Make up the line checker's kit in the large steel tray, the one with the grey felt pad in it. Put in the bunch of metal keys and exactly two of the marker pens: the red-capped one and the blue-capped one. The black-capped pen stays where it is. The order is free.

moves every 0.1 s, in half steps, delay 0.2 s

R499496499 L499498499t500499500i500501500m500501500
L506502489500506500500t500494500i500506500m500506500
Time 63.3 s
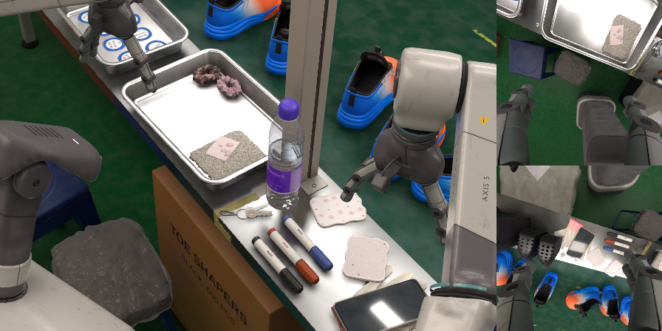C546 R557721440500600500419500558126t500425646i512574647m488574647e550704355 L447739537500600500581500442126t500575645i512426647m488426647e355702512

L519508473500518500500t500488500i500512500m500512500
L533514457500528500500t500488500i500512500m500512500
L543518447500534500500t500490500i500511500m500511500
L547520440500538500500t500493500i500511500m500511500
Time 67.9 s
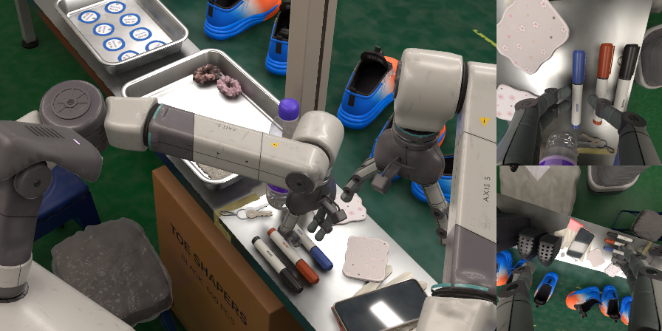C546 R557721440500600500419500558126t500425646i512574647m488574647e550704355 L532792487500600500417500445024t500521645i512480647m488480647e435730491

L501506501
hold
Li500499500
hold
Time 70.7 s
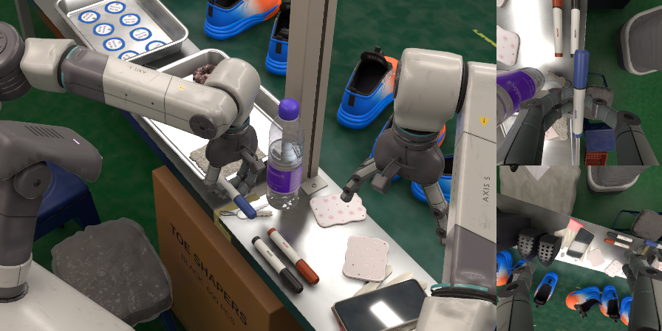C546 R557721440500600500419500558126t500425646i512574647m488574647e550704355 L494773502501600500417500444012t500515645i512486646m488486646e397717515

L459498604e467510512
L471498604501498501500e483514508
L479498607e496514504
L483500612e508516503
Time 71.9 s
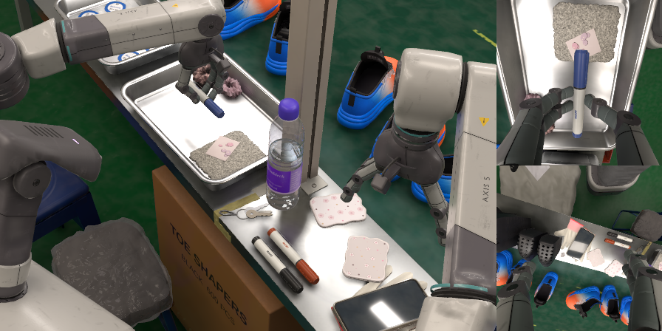C546 R557721440500600500419500558126t500425646i512574647m488574647e550704355 L481779569500600499419499441012t500515645i512486646m488486646e400727516

L494556520
L496544507
L497528500
hold
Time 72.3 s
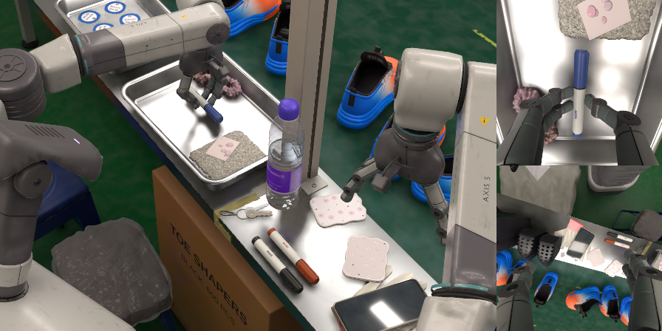C546 R557721440500600500419500558126t500425646i512574647m488574647e550704355 L481791575500600499419499441012t500515645i512486646m488486646e404733516

hold
hold
hold
hold
hold
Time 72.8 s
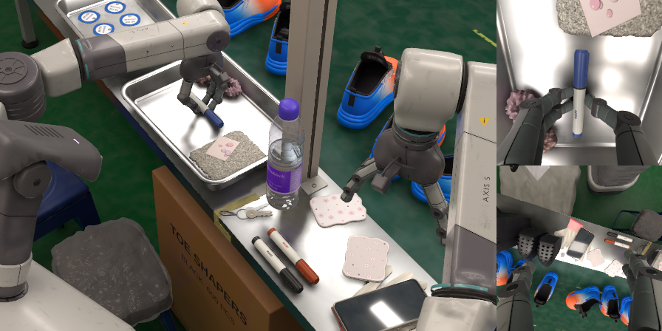C546 R557721440500600500419500558126t500425646i512574647m488574647e550704355 L481793575500600499419500441012t500515645i512486646m488486646e403734516

L496498496
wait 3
Lt500493497i500506498m500506498
Lt500501500i500501500m500501500
Li500499500m500499500
Lt500501500i500498500m500498500
Lt500501500i500497500m500497500
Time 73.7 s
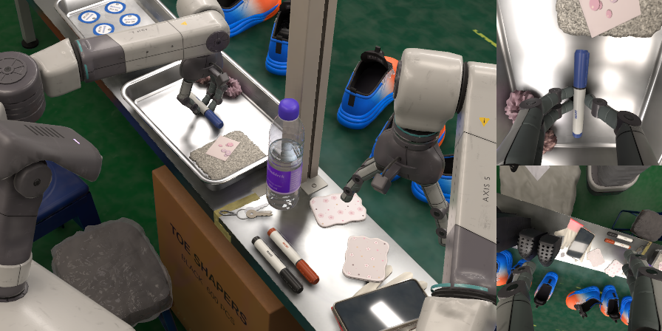C546 R557721440500600500419500558126t500425646i512574647m488574647e550704355 L481793575500600499419500441014t500516645i512485647m488485647e403734516

Lt500502500i500497500m500497500
Lt500503500i500497500m500497500
Lt500503500i500497500m500497500
Lt500503500
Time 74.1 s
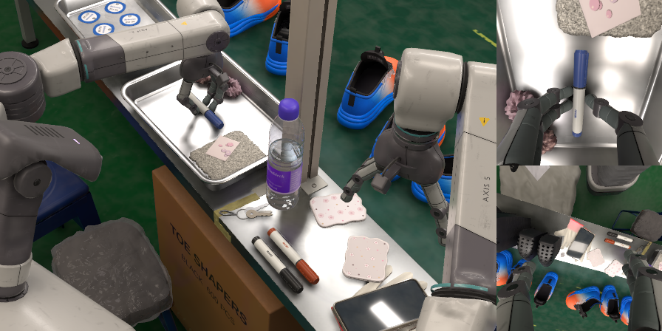C546 R557721440500600500419500558126t500425646i512574647m488574647e550704355 L481793575500600499419500441019t500518645i512482647m488482647e403734516

hold
L494486497e513494493
L494464494
L494440486
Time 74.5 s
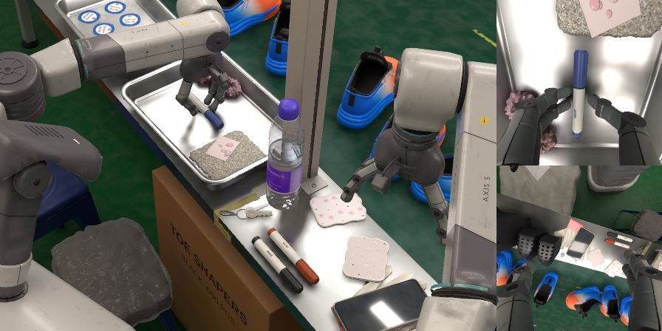C546 R557721440500600500419500558126t500425646i512574647m488574647e550704355 L481793575500600499419500441025t500521645i512480647m488480647e403734516

L496424467
L495426443
L492440418e462466509
L491462399499500501500e455472508
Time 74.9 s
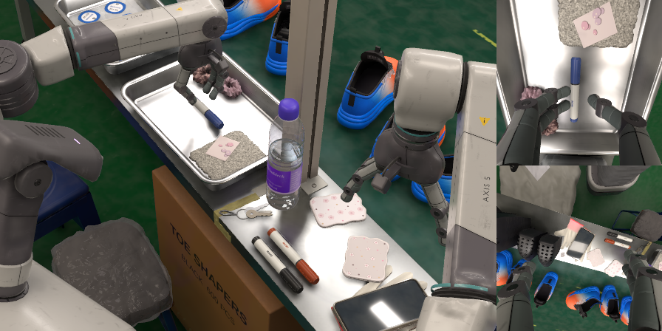C546 R557721440500600500419500558126t500425646i512574647m488574647e550704355 L481779569500600500419500441025t500521645i512480647m488480647e398727517

L493482392e462482507
L494492385499502501500
L494496385
L496496387
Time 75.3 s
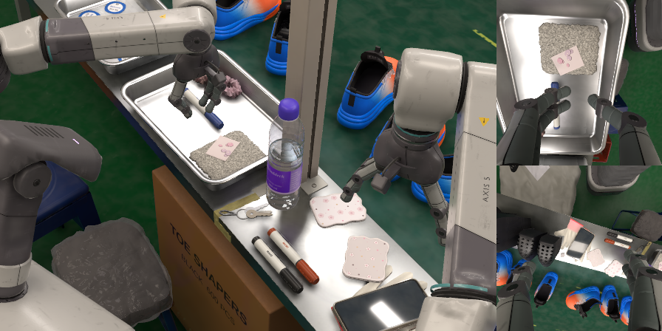C546 R557721440500600500419500558126t500425646i512574647m488574647e550704355 L480774543499600500419499442025t500521645i512480647m488480647e387721519

L497496388e496490499
L501496387497500503500e507490496
L507494390e521490493
L518496387e533490490
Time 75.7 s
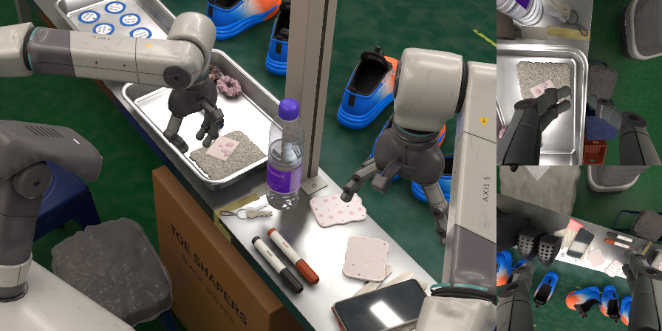C546 R557721440500600500419500558126t500425646i512574647m488574647e550704355 L480774523499600500419499442025t500521645i512480647m488480647e383719519

L528494391497502500500e544492488
L542498394e561494482
L558500404e577496475
L573498420e591500467
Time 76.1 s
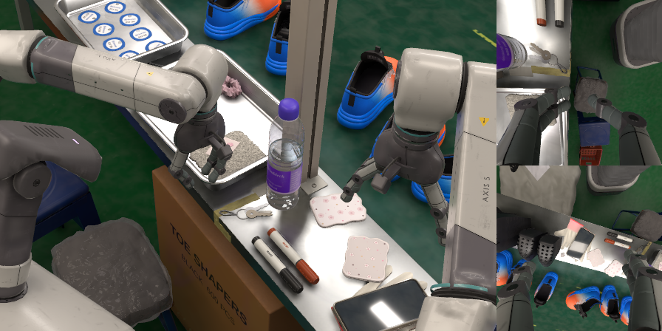C546 R557721440500600500419500558126t500425646i512574647m488574647e550704355 L486774499498600498418497442025t500521645i512480647m488480647e392716516

L587500434499502501500e599508459
L598500449e604512449
L602504459e605514439
L595512466e600520436
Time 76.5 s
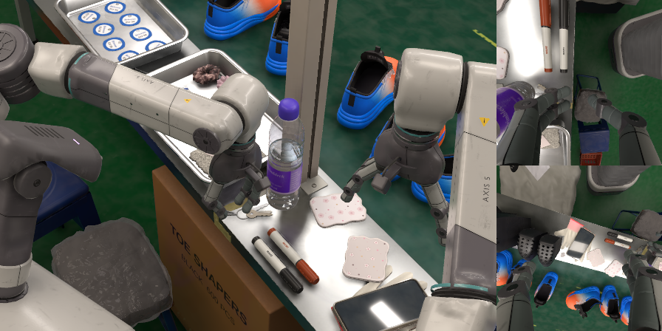C546 R557721440500600500419500558126t500425646i512574647m488574647e550704355 L507774484496600498418496443025t500521645i512480647m488480647e412716508

L585524470e586528439
L565534478
L538540488
L516536496
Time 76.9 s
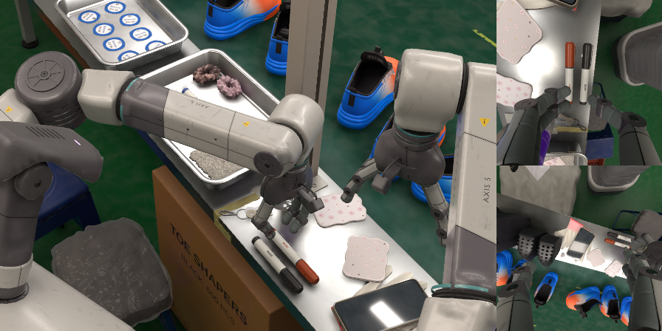C546 R557721440500600500419500558126t500425646i512574647m488574647e550704355 L523779479496600498418495443025t500521645i512480647m488480647e429721495

L503516500
hold
hold
hold
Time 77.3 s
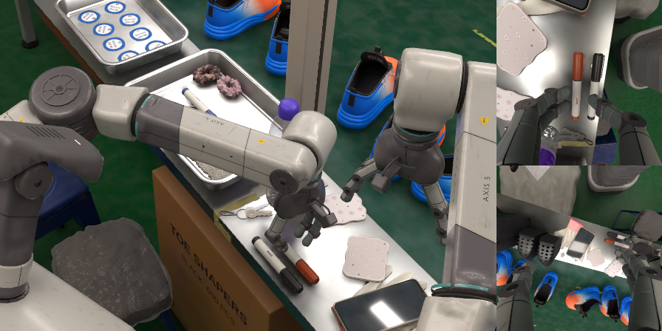C546 R557721440500600500419500558126t500425646i512574647m488574647e550704355 L525784478497600498418496443025t500521645i512480647m488480647e431724494

hold
hold
L496496501
hold
L497496500
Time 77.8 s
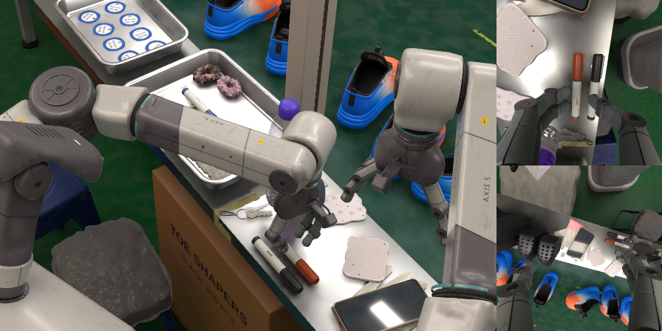C546 R557721440500600500419500558126t500425646i512574647m488574647e550704355 L525784478497600498418496443025t500521645i512480647m488480647e431724494

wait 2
L497510500
L499522501
L500526503
L501522504
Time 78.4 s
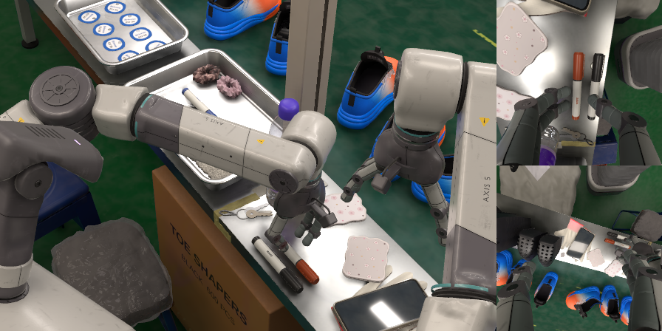C546 R557721440500600500419500558126t500425646i512574647m488574647e550704355 L525786478497600498418496443025t500521645i512480647m488480647e431725494

L503520503
L503516503
L503512503
L503510506e511506489
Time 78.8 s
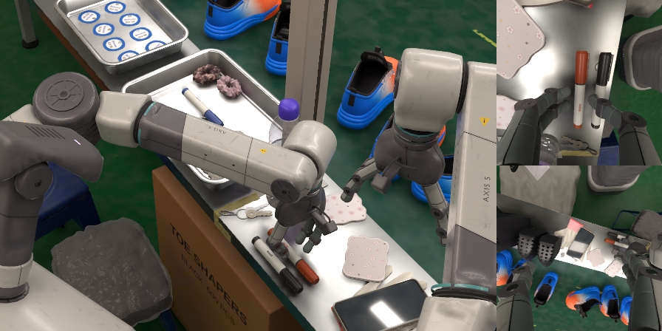C546 R557721440500600500419500558126t500425646i512574647m488574647e550704355 L526791479497600498418496443025t500521645i512480647m488480647e432728494

L501508504
L501504501500500500500
hold
L499498501
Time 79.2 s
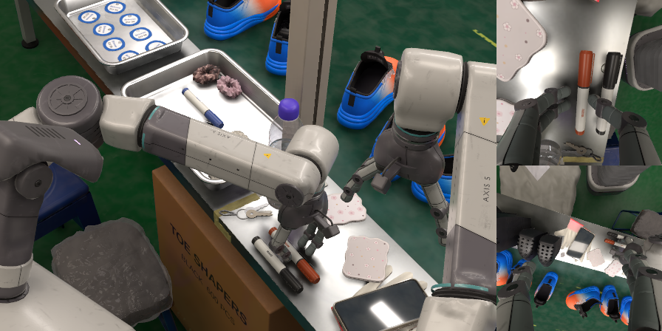C546 R557721440500600500419500558126t500425646i512574647m488574647e550704355 L528794480497600498418496443025t500522645i512480647m488480647e433728493

hold
hold
Li500501500m500501500
Lt500495500i500505500m500505500
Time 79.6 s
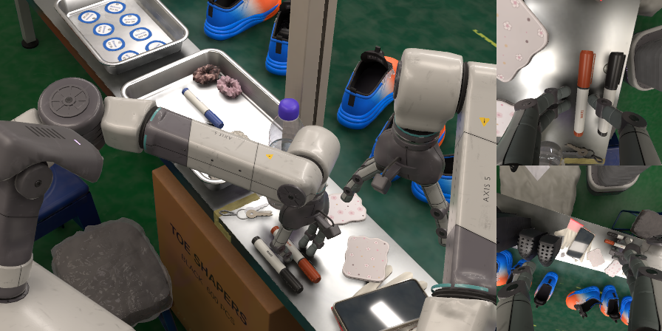C546 R557721440500600500419500558126t500425646i512574647m488574647e550704355 L528794480496600498418496443025t500522645i512480647m488480647e433728493

hold
Lt500495500i500505500m500505500
Lt500495500i500505500m500505500
Lt500498500i500505500m500505500
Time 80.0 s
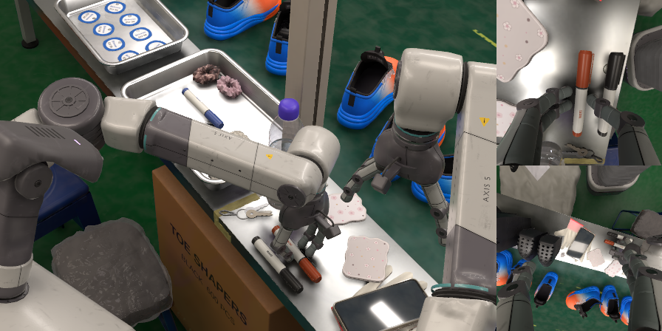C546 R557721440500600500419500558126t500425646i512574647m488574647e550704355 L528794480496600498418496443016t500517645i512484647m488484647e433728493

Lt500501500i500506500m500500499
Lt500495498i500503498m500504498
Lt500488495i500506497m500507497
Lt500482492i500509495m500511496
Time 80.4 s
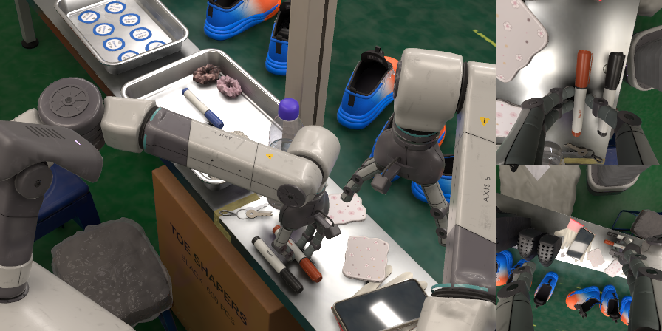C546 R557721440500600500419500558126t500425646i512574647m488574647e550704355 L528794480497600498418496443015t500518646i512487647m488486647e433728493

Lt500484493i500510496m500511496
L496484499i500511496
L494462500t500486494
L486440503
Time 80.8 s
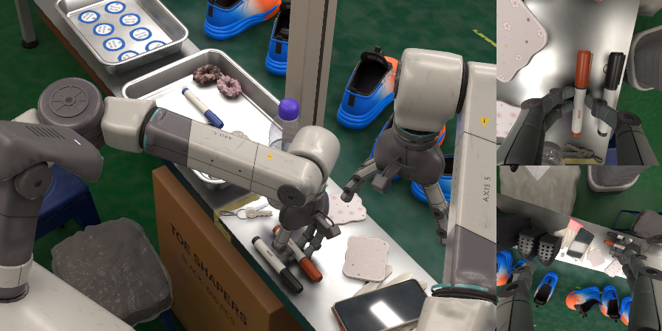C546 R557721440500600500419500558126t500425646i512574647m488574647e550704355 L528793480496600498418496443011t500515645i512487646m488486646e433728493

L473424504
L452424511e463460525
L428434515
L406454522500498500500
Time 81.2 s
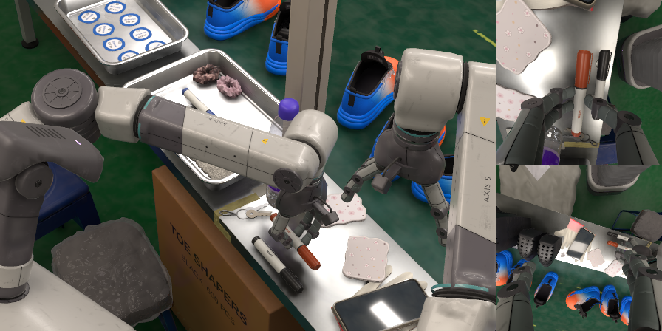C546 R557721440500600500419500558126t500425646i512574647m488574647e550704355 L524782481497600498418496443011t500515645i512487646m488486646e428721496

L396474526
L399488537500498500500e410490554
L403494550
L413496563500498500500
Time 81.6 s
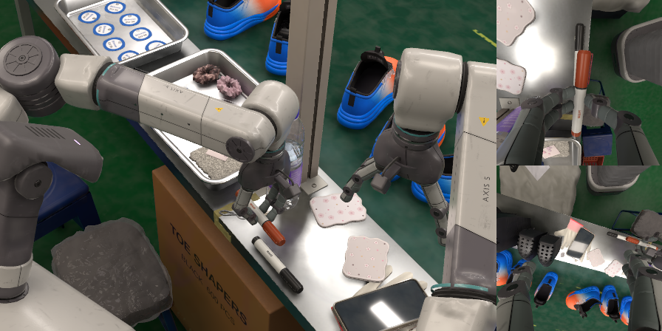C546 R557721440500600500419500558126t500425646i512574647m488574647e550704355 L505774486497600498418497443011t500515645i512487646m488486646e409716509

L423496576
L437498587e435510525
L445498596500500500500e447508518
L457496599501498499500
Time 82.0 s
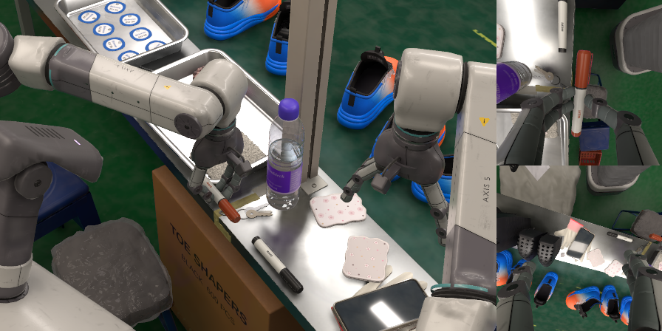C546 R557721440500600500419500558126t500425646i512574647m488574647e550704355 L486774503498600498419497442011t500515645i512487646m488486646e391717517

L464498603
L472500603
L476500604
L479500607503498500500e499508501
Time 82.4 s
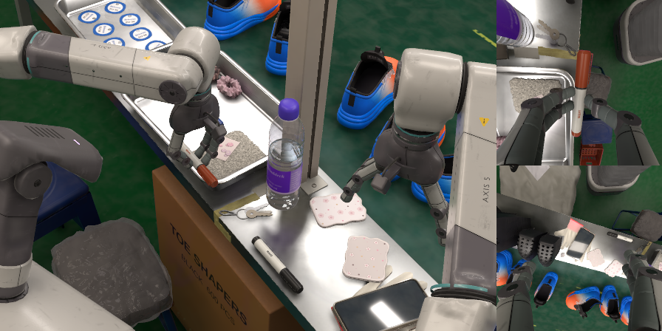C546 R557721440500600500419500558126t500425646i512574647m488574647e550704355 L480774522499600498419498441011t500515645i512487646m488486646e383720519

L480498606
L480500606
L480508603501500499500
L482524596
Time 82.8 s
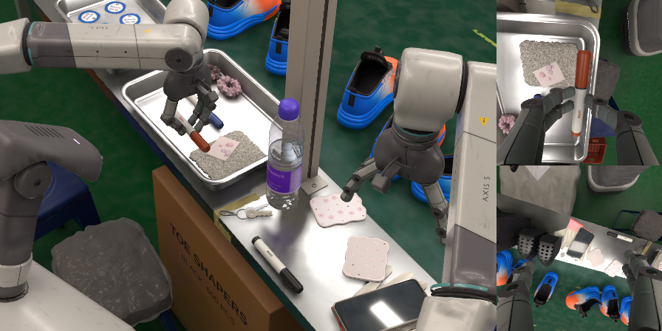C546 R557721440500600500419500558126t500425646i512574647m488574647e550704355 L475774545499600499420498440011t500515645i512487646m488486646e383722520

L485542585501498499500
L487558563e525530500
L490562538
L496554516
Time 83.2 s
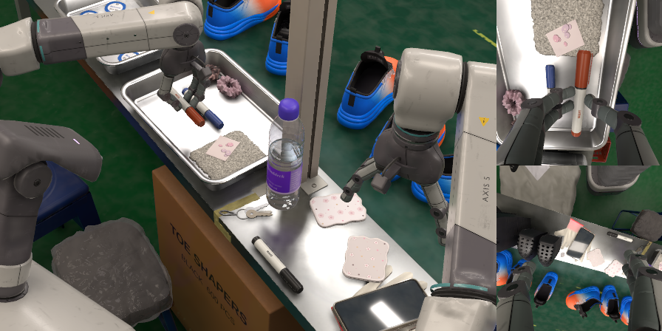C546 R557721440500600500419500558126t500425646i512574647m488574647e550704355 L472783566499600499420499439011t500515645i512487646m488486646e386727520

L497544506501500499500
L497526500
hold
hold
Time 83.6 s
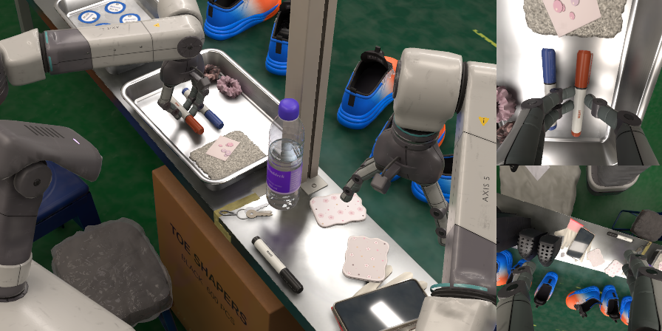C546 R557721440500600500419500558126t500425646i512574647m488574647e550704355 L472793568500600499420500440011t500515645i512487646m488486646e386732521

hold
hold
L499498499
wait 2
Li500511495
Lt500493498i500505498m500505499
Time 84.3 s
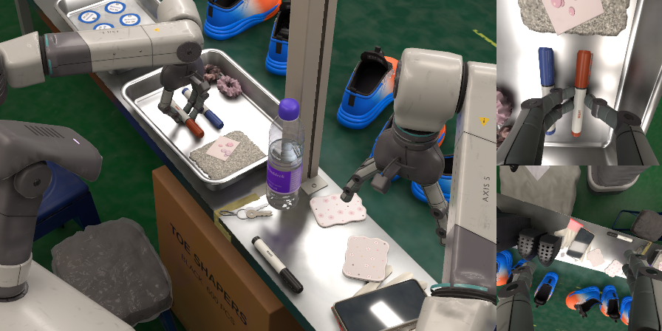C546 R557721440500600500419500558126t500425646i512574647m488574647e550704355 L472793568500600500420500440011t500515645i512487646m488486646e386732521

Lt500501500i500500501m500500501
Li500499500m500499500
Lt500501500i500498500m500498500
L497498497t500502499i500498499m500498499
Lt500503500i500497500m500497500
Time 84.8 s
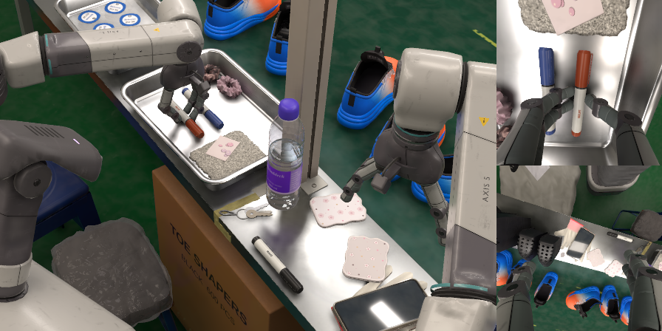C546 R557721440500600500419500558126t500425646i512574647m488574647e550704355 L472793568500600500420500440015t500517645i512486647m488485647e386732521

Lt500504500i500497500m500496500
Li500496500
hold
hold
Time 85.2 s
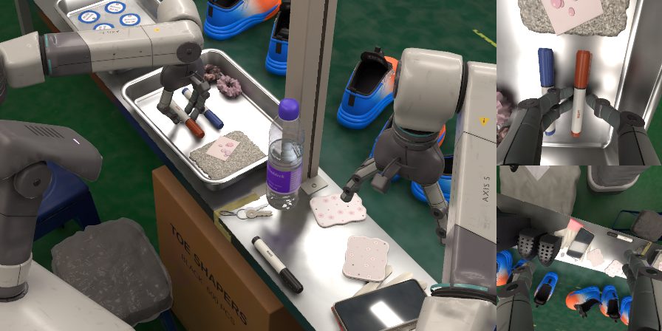C546 R557721440500600500419500558126t500425646i512574647m488574647e550704355 L472793568500600500420500440021t500520645i512483647m488481647e386732521

L499486499
L499470499i500499500
L497452497500504500500
L496440496500512500500e513478493
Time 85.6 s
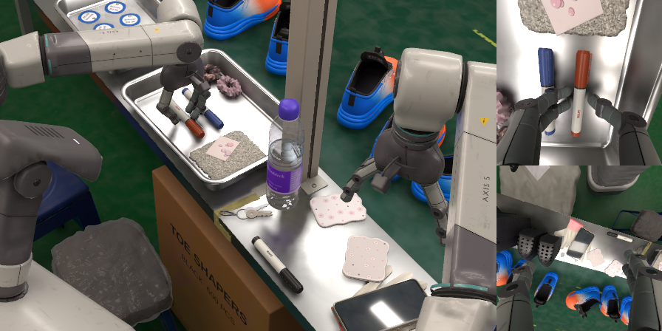C546 R557721440500600500419500558126t500425646i512574647m488574647e550704355 L472792568500600500420500439024t500521645i512480647m488480647e386731521

L493436490500520500500e504476493
L485436481500526500500e494476497
L478448471500528500500
L472464466500524500500
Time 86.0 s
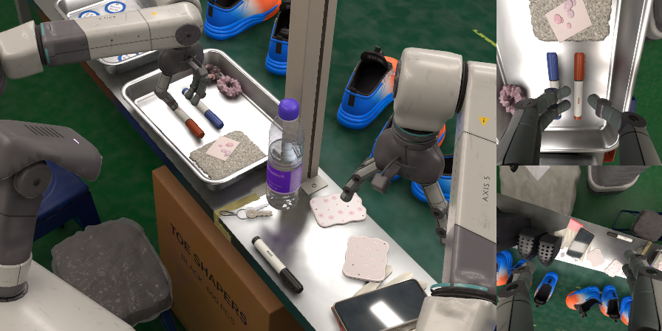C546 R557721440500600500419500558126t500425646i512574647m488574647e550704355 L471780567500600500414500448024t500521645i512480647m488480647e385725520

L476480473500516500500
L486490486
hold
hold
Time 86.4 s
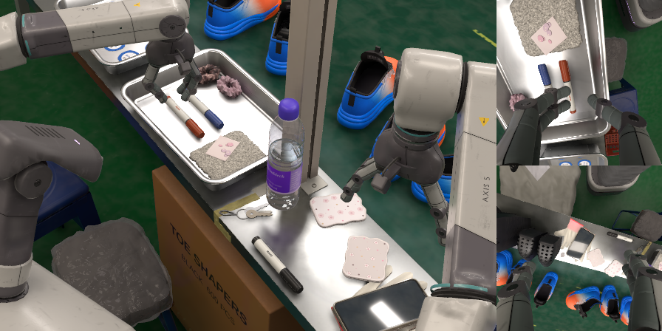C546 R556721440500600500419500558126t500425646i512574647m488574647e550705355 L467773561500600500408500462024t500521645i512480647m488480647e378723521

hold
Lt500504501i500497501m500496501
Lt500517505i500483504m500482504
Lt500533505i500464504m500468504
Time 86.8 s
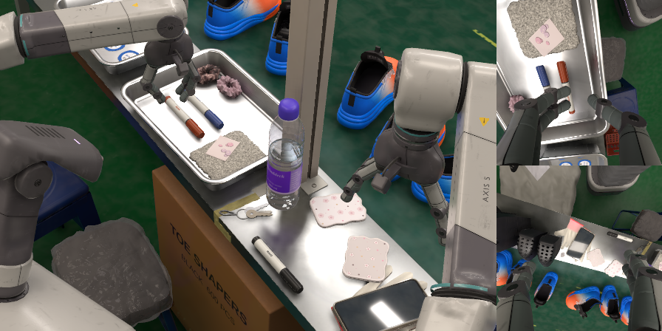C546 R557721440500600500419500558126t500425646i512574647m488574647e550705355 L467774561500600500408500462025t500521645i512479647m488480647e378723521

Lt500544500i500458500m500455499
Lt500536496i500462496
Lm500475495
Lt500511497
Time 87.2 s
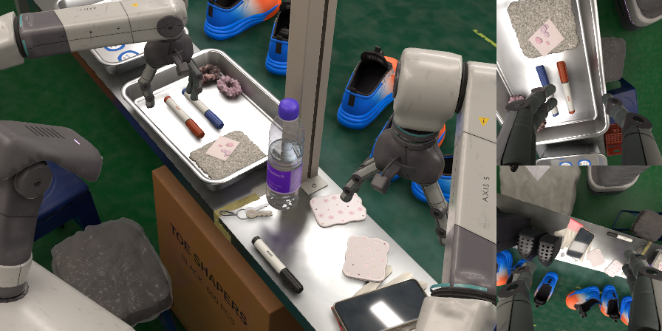C546 R557721440500600500419500558126t500425646i512574647m488574647e550705355 L467774561500600500408500462109t500564649i512438650m488438650e378723521

Lt500507498
hold
Lt500499500m500501500
L503496486500506497500t500492500i500506500m500507500
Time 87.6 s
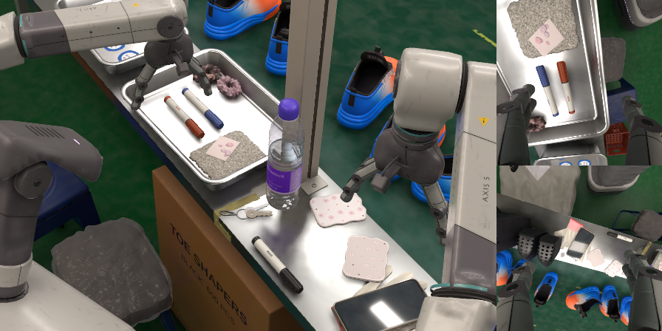C546 R557721440500600500419500558126t500425646i512574647m488574647e550705355 L467774561500600500408500462126t500575646i512427647m488426647e378723521

L513496468500516497500t500487500i500511500m500512500
L523496447500524494500t500489500i500511500m500512500
L530498431501530493500t500491500i500510500m500511500e504498499
L532496424500534492500t500493500i500510499m500511500
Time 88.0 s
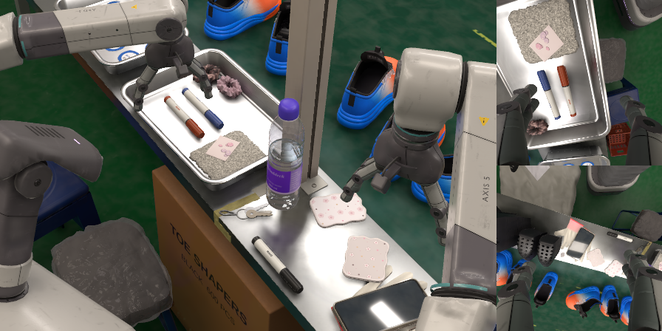C546 R557721440500600500419500558126t500425646i512574647m488574647e550705355 L470773555502600500404502471110t500564646i512437647m488437647e378724521

L535494418500538492500t500494500i500510500m500511500
L535498418500538492500t500494500i500510500m500511500
L538498418500538492500t500494500i500510500m500504500
L538496418499538490500t500493500i500504500m500505500e521504499
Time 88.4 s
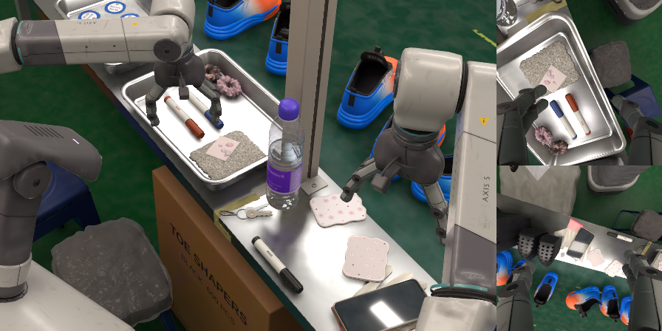C546 R557721440500600500419500558126t500425646i512574647m488574647e550704355 L477773540507600499400507494092t500557646i512447647m488449647e378723521

L538496418499536490500t500492500i500504500e525502497
L536496420500536492500t500501500e527502496
L539496417500538492500t500496500i500507500m500507500e534502495
L540498421500536492500t500498500i500501500m500501500
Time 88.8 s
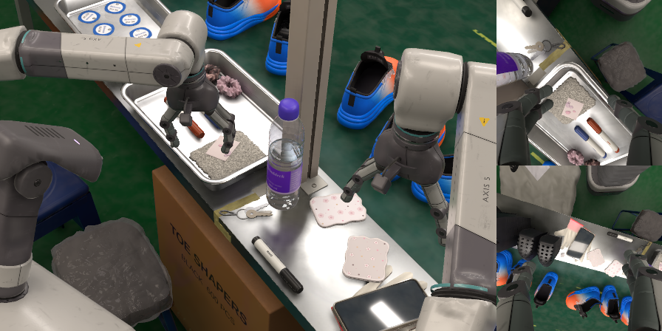C546 R557721440500600500419500558126t500425646i512574647m488574647e550704355 L485773523513599497403513521078t500549646i512453647m488454647e382723520

L542500423500536492500i500501500m500502500
L547500426499538490500t500492499i500505499m500504499
L550498428499538490500t500500499i500500499m500499500e551508489
L553508445500536492500t500500499i500498500m500497500
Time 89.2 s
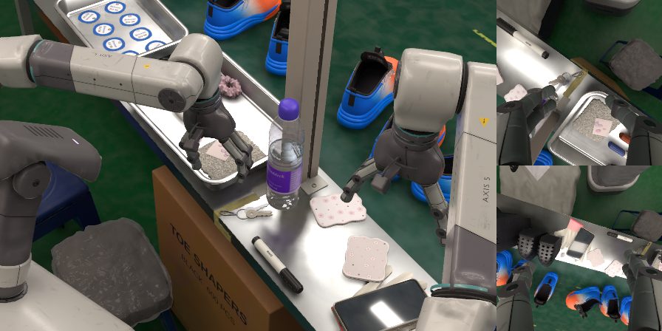C546 R557721440500600500419500558126t500425646i512574647m488574647e550704355 L496773504518598492416520550072t500546646i512457647m488458647e390725519

L561520465502536490500t500502500
L551534484501526493500
L528542495500512494500
L507534499500504497500
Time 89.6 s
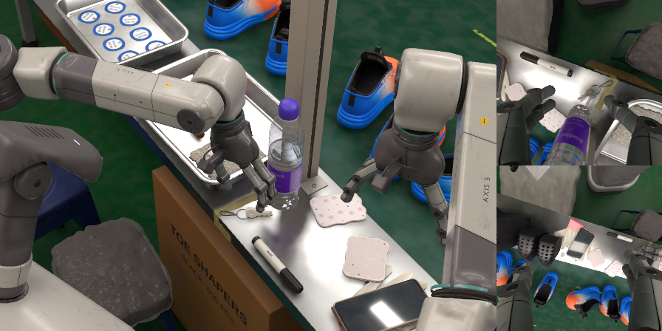C546 R557721439500600500419500558126t500425646i512574647m488574647e550704355 L508777496521597488430523568073t500546645i512456647m488456647e400728516

L497516500
hold
hold
L497500500
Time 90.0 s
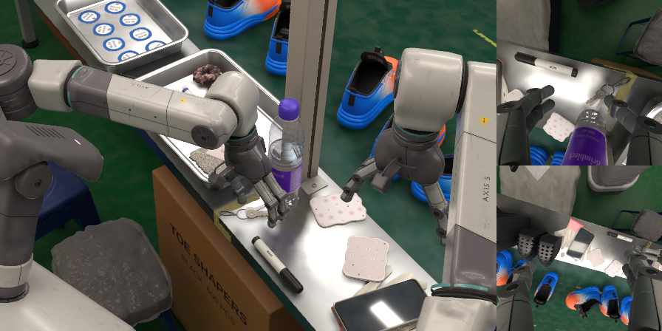C546 R557721440500600500419500558126t500425646i512574647m488574647e550704355 L510783496522597488433524570074t500546645i512456647m488455647e401731517

L499512501
L497526503e504510499
L496530501
L497526500
